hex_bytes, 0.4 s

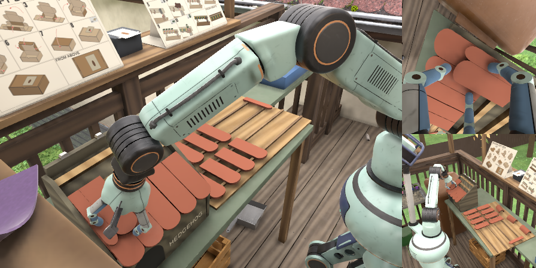R -197 524 452, -31 93 22, -73 -38 57, 78, tips 0 -46 146, 42 24 146, -40 24 147. Base. Camera 728, -3 57 82, 100 4 0

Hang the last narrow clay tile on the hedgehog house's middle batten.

6587B46358298277449DC80089D8007847B08028887B0800800800800
